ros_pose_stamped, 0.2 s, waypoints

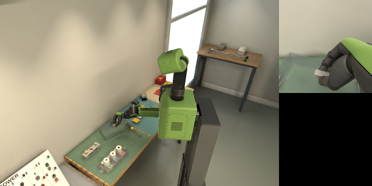R 444 -330 152, 38 21 -90, 58 -81 6, 9, tips 14 33 124, 23 56 125, 7 58 125, -11 43 56. Base. Camera 173 890 1219, 6 -84 -53, -100 -8 2
pose: {position: {x: 0.4436, y: -0.3299, z: 0.1523}, orientation: {x: -0.927, y: -0.302, z: -0.220, w: 0.039}}
gripper: {position: 0.0089}
thumb: {thumb_x: 0.0144, thumb_y: 0.0332, thumb_z: 0.1240}
index: {index_x: 0.0232, index_y: 0.0565, index_z: 0.1252}
middle: {middle_x: 0.0070, middle_y: 0.0577, middle_z: 0.1251}
ring: {ring_x: -0.0106, ring_y: 0.0435, ring_z: 0.0556}
base: {forward: 0.0000, left: 0.0000, turn_left: 0.000}

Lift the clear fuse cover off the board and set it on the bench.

pose: {position: {x: 0.4439, y: -0.3294, z: 0.1420}, orientation: {x: -0.933, y: -0.288, z: -0.210, w: 0.045}}
gripper: {position: 0.0000}
thumb: {thumb_x: 0.0174, thumb_y: 0.0503, thumb_z: 0.1180}
index: {index_x: 0.0214, index_y: 0.0467, index_z: 0.1212}
middle: {middle_x: 0.0063, middle_y: 0.0507, middle_z: 0.1221}
ring: {ring_x: -0.0106, ring_y: 0.0435, ring_z: 0.0555}
